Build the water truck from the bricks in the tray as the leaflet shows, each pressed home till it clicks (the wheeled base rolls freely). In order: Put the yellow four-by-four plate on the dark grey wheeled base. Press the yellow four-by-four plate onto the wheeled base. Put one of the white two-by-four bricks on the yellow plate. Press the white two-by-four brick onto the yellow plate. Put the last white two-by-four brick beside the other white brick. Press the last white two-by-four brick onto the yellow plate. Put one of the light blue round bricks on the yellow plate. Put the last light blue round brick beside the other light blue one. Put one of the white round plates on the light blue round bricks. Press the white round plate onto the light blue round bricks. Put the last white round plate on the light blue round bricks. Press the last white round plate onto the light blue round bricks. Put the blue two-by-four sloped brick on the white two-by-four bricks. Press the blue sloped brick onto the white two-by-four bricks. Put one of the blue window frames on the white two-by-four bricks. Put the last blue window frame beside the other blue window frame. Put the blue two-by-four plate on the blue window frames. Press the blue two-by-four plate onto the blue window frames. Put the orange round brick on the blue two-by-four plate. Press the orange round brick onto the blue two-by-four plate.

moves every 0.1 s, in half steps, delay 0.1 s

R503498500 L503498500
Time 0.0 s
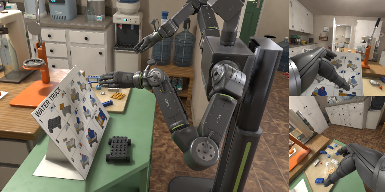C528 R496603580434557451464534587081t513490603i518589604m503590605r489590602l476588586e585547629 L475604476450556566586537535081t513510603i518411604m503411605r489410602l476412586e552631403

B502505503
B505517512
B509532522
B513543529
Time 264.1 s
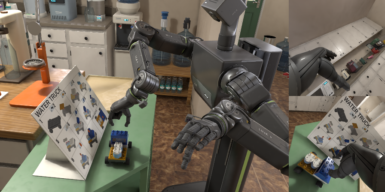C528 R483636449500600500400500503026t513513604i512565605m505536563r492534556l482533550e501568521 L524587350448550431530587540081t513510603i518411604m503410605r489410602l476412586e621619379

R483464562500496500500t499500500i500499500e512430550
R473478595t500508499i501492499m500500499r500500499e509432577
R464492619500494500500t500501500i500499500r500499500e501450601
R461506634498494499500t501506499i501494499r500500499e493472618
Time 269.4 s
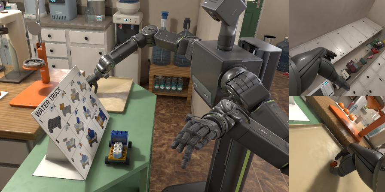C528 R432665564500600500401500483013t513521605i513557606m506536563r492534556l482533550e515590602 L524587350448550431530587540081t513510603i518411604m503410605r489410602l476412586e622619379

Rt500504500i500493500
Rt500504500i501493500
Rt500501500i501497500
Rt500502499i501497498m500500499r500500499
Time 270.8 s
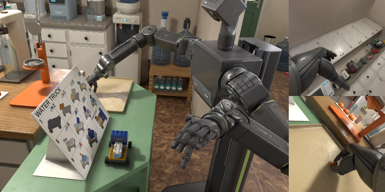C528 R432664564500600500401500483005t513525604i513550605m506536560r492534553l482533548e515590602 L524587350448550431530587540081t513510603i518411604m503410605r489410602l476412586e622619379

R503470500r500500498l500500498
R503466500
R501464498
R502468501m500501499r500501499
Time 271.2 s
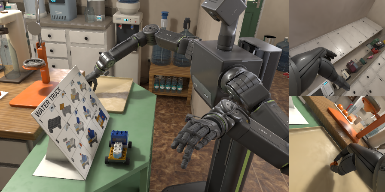C528 R432660564500600500401500483005t513526604i513549605m506537557r492534551l482534546e516588603 L524587350448550431530587540081t513510603i518411604m503410605r489410602l476412586e622619379

R502476501
R502484501
hold
hold
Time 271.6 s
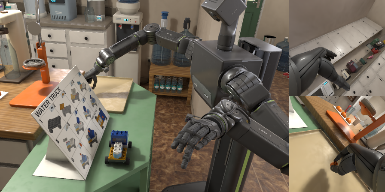C528 R432656564500600500401500483005t513526604i513549605m506537556r492535550l482534545e517587603 L524587350448550431530587540081t513510603i518411604m503410605r489410602l476412586e622619379

hold
R506484495
R511472486
R526464462
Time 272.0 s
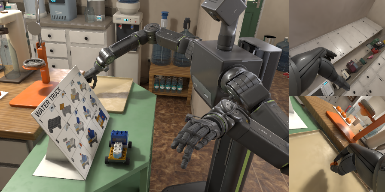C528 R432655563500600500401500483005t513526604i513549605m506537556r492535550l482534545e517587603 L524587350448550431530587540081t513510603i518411604m503410605r489410602l476412586e622619379

R543464440
R561466413e500480497
R572470396500498500500
R579472387
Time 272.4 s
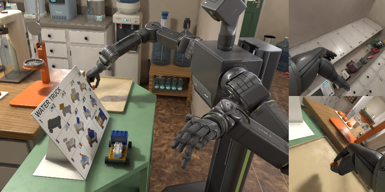C528 R439649553500600500401500483005t513526604i513549605m506537556r492535550l482534545e518585604 L524587350448550431530587540081t513510603i518411604m503410605r489410602l476412586e622619379

R583476382
R584478380501498498500
R582478379e461478455
R582478379501496498500e456474446
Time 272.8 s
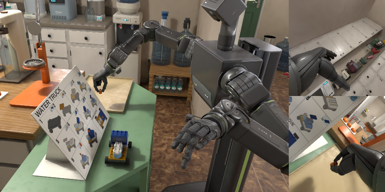C528 R451645534500600501402500482005t513526604i513549605m506537556r492535550l482534545e515583601 L524587350448550431530587540081t513510603i518411604m503410605r489410602l476412586e622619379

R581478378e451472435
R578478376e447472421
R575478373500498500500e445470407
R569476371e446468393
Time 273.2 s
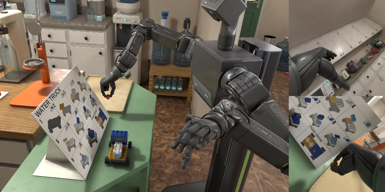C528 R464642514500600501402500481005t513526604i513549605m506537556r492535550l482534545e508578592 L524587350448550431530587540081t513510603i518411604m503410605r489410602l476412586e622619379

R563476369500496500500e452452378
R555476366e462440362
R549474364e474436354
R545474363500498500500e487436346
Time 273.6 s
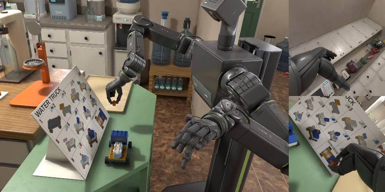C528 R473638493500600502402500479005t513526604i513549605m506537556r492535550l482534545e499571573 L524587350448550431530587540081t513510603i518411604m503410605r489410602l476412586e621619379

R542474363500498500500e500444346
R540474362e506462354
R539476364500498500500e512480363
R536480374e514496377
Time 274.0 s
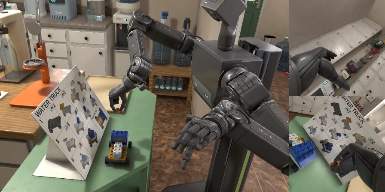C528 R479634471500600502402500479005t513526604i513549605m506537556r492535550l482534545e498562549 L524587350448550431530587540081t513510603i518411604m503410605r489410602l476412586e622619379

R531486390e515504395
R526496414499498502500
R519504439
R512510464
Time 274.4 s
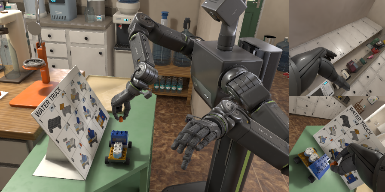C528 R484633453500600503402501478005t513526604i513549605m506537556r492535550l482534545e500562530 L524587350448550431530587540081t513510603i518411604m503410605r489410602l476412586e621619379

R507510485
hold
R502504501
hold
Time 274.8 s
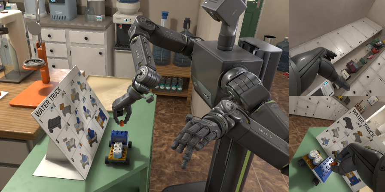C528 R485634450499600502403500478005t513526604i513549605m506537556r492535550l482534545e501564526 L524587350448550431530587540081t513510603i518411604m503410605r489410602l476412586e621619379

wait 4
R502498504
R501498506
hold
hold
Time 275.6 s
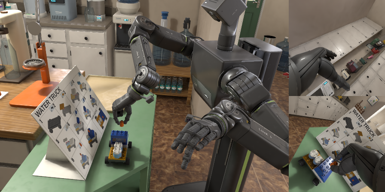C528 R485635450499600502403500478005t513526604i513549605m506537556r492535550l482534545e501564526 L524587350448550431530587540081t513510603i518411604m503410605r489410602l476412586e622619379

hold
R503504502
R502510501
R502516501
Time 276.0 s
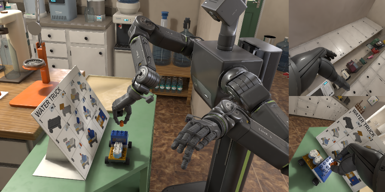C528 R485635450499600502403500478005t513526604i513549605m506537556r492535550l482534545e500564526 L524587350448550431530587540081t513510603i518411604m503410605r489410602l476412586e622619379

R502520501
R503520502500500500500
R502518504
R502514504
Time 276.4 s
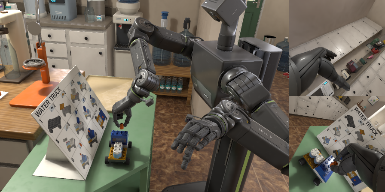C528 R485638450499600502403500478005t513526604i513549605m506537556r492535550l482534545e500566525 L524587350448550431530587540081t513510603i518411604m503410605r489410602l476412586e622619379

hold
R502504501
hold
hold
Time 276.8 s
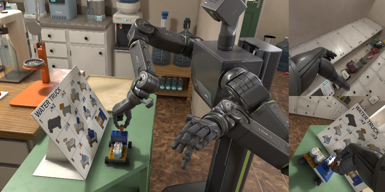C528 R485640450500600503403500478005t513526604i513549605m506537556r492535550l482534545e500567525 L524587350448550431530587540081t513510603i518411604m503410605r489410602l476412586e622619379

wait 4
R502502504
R503504502
R502506501501500498500
R502506501
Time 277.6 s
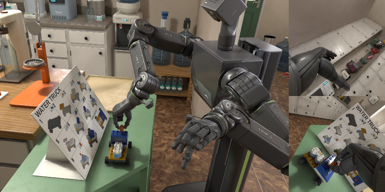C528 R485640450500600503403500477005t513526604i513549605m506537556r492535550l482534545e500567525 L524587350448550431530587540081t513510603i518411604m503410605r489410602l476412586e622619379

hold
R503502502
hold
R502500504
hold
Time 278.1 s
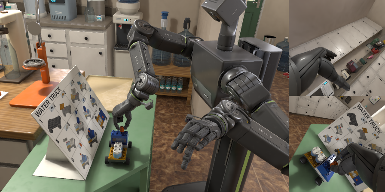C528 R485641450500600503403501477005t513526604i513549605m506537556r492535550l482534545e500568524 L524587350448550431530587540081t513510603i518411604m503410605r489410602l476412586e622619379

hold
Rt500503499i500497499
Rt500501500i500501500
Rt500499500
Rt500498500i500502500
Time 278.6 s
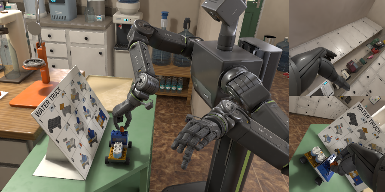C528 R485641450500600503403501477006t513525604i513550605m506537556r492535550l482534545e499568524 L524587350448550431530587540081t513510603i518411604m503410605r489410602l476412586e622619379

Rt500497500i500502500
Rt500497500i499503500
Rt500497500i499505500m500500501r500500501l500500501
Rt500499500m500500502r500500502
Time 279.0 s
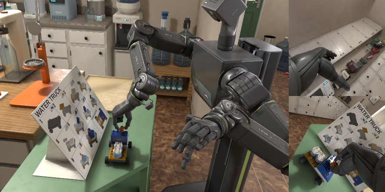C528 R485641450500600503403501478009t513523604i513552605m506537556r492535550l482534545e499568524 L524587350448550431530587540081t513510603i518411604m503410605r489410602l476412586e621619379

Ri500503500m500501503
Ri500502500m500500502r500500502l500500501
R502494501499500502500m500500502l500500501
R502482504497500500500r500500502l500500501
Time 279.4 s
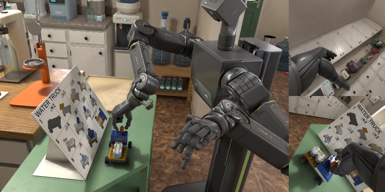C528 R485641450500600503403501477014t513521604i513557605m506538558r492535552l482534546e499568524 L524587350448550431530587540081t513510603i518411604m503410605r489410602l476412586e622619379

R502472504494500501500m499500502l500500501
R502468507r500500502l500500501e503480512
R502472507496500499500l500500501
R502480504m500500501r500499501l501499502
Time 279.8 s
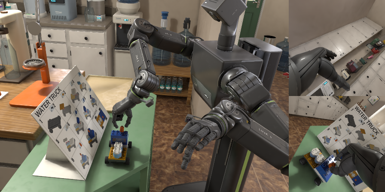C528 R485638450500600501403500477014t513521604i513558605m505537560r492535554l482534548e500566526 L524587350448550431530587540081t513510603i518411604m503410605r489410602l476412586e622619379

hold
Rl500500501
Rt500504500i500495500m500499501l500500501
hold
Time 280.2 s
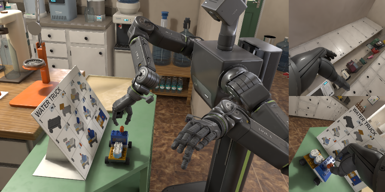C528 R485636450500600500403500477014t513521604i513558605m505537561r492534555l482533549e500564527 L524587350448550431530587540081t513510603i518411604m503410605r489410602l476412586e622619379

Rt500504500i500495500
Rt500503500i501495500m500500501
Rt500503500i501495500
Rt500503500i501495500
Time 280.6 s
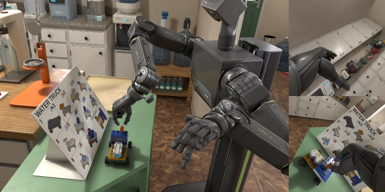C528 R485636450500600500403500477006t513526604i513552605m505536562r492534555l482533550e500564527 L524587350448550431530587540081t513510603i518411604m503410605r489410602l476412586e622619379

Rt499503500i500495500
Rt499503500i500495500
Rt500504500i501495499
Rt500504500i501495499
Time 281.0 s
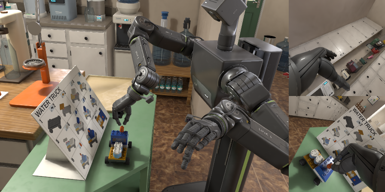C528 R485636450500600500403500477000t512529604i513546606m505537563r492534555l482533550e500564527 L524587350448550431530587540081t513510603i518411604m503410605r489410602l476412586e622619379

Rt500504500
Rt500504500
R500502503t500504500i500499500
R500508503t500504499i500497499
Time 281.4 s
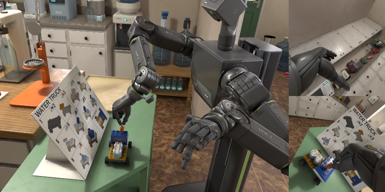C528 R485636450500600500403500477000t512533605i514543605m505537563r492534555l482533550e500564527 L524587350448550431530587540081t513510603i518411604m503410605r489410602l476412586e622619379

R500512503t502516493i503483493m500500498r500500499l500500499
R503514502t503521490i504478489m500500497r500500497l501500498
R503516502t501511496i502488495
R503516502t501503499i501497499m500500497l501500498
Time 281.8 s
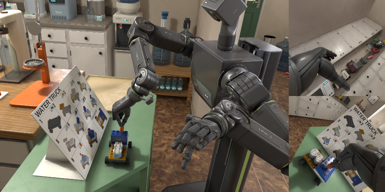C528 R485637450500600500403500477000t512535604i514542605m505537561r492534554l482533549e500565527 L524587350448550431530587540081t513510603i518411604m503410605r489410602l476412586e622619379

R500516503t502506498i501494498m500500497r500500498l500500498
R500512503i502492497
Rt503508498m500500499r499501499l500501499
Ri501493497m500500501
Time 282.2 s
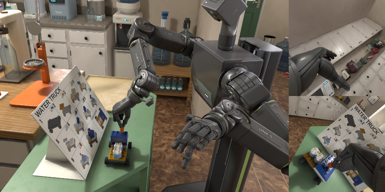C528 R485639450500600500403500477000t510534604i515542605m505537558r492533551l483533547e499566526 L524587350448550431530587540081t513510603i518411604m503410605r489410602l476412586e622619379

R502504501t502507498i500494498r500501501l500500501
R503496502t502503499i499499499m500500503r500500502
R502482504t502497500i499505500m500500504r500500504l500500502
R500468503t502491500i498513501l500500502
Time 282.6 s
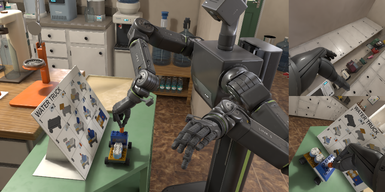C528 R485639450500600500403500477000t511534604i515542605m505537559r492534552l482533547e499566526 L524587350448550431530587540081t513510603i518411604m503410605r489410602l476412586e621619379

R502458504r500500502
R503460502i499508499m500500501r500500501l500500501e509474504
R503468502l500500501e508480503
R502480501
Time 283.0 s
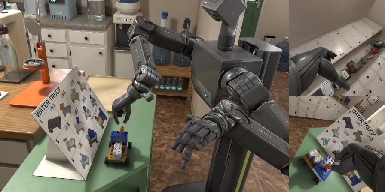C528 R485634450500600500403500477006t512526604i513553606m505537562r492534555l482533549e500564528 L524587350448550431530587540081t513510603i518411604m503410605r489410602l476412586e622619379

hold
R500494503
hold
hold
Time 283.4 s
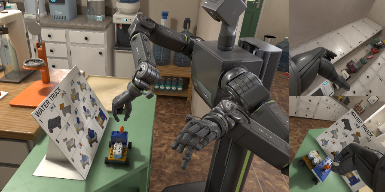C528 R485631450500600500403500477007t513525604i513553605m505537562r492534555l482533550e501562528 L524587350448550431530587540081t513510603i518411604m503410605r489410602l476412586e621619379

hold
R502500504499496502500t500496500i500504500
R502500504498490503500t500493500i500508500
R502502504498480506500
R504502505497474508500
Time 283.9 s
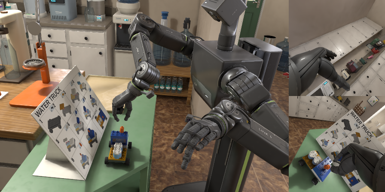C528 R485631450500600500403500476011t513523604i513556605m505537562r492534555l482533550e501562528 L524587350448550431530587540081t513510603i518411604m503410605r489410602l476412586e622619379

R505504506497466508500
R505506506496460509500
R505506506494458511500
R505506506494456511500e492504537
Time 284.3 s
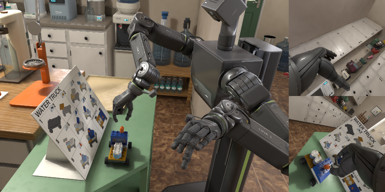C528 R485632451496600498409495460017t512519604i513560605m505537562r492534555l482533550e499562533 L524587350448550431530587540081t513510603i518411604m503410605r489410602l476412586e622619379

R505506506493456510500e492504540
R504504508493456510500
R504506508493456510500
R504506508491456508500
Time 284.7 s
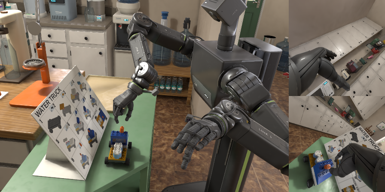C528 R485633451491599493422488439017t512519604i513561605m505537562r492534555l482533550e498563539 L524587350448550431530587540081t513510603i518411604m503410605r489410602l476412586e622619379

R504506508491456508500
R504506508490456507500
R504504508491460506500
R504504508491464506500
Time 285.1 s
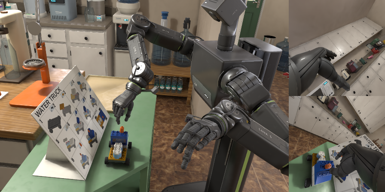C528 R486634452489598486439482423017t512519604i513561605m505537562r492534555l482533550e496566546 L524587350448550431530587540081t513510603i518411604m503410605r489410602l476412586e622619379

R502504507492472504500
R504504505493478502500e499504514
hold
R500500503497492500500
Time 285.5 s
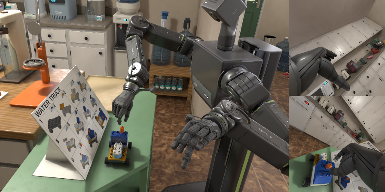C528 R486635452489597480454477414017t512519604i513561605m505537562r492534555l482533550e496568551 L524587350448550431530587540081t513510603i518411604m503410605r489410602l476412586e622619379

R500498503
R500498503500498500500
hold
hold
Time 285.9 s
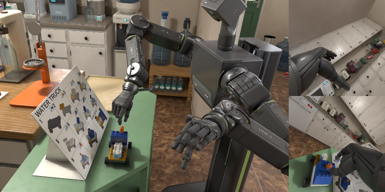C528 R486635452490597478457476413017t512519604i513561605m505537562r492534555l482533550e496568551 L524587350448550431530587540081t513510603i518411604m503410605r489410602l476412586e622619379

hold
R502506501
R501512498
R500520497
R500526497
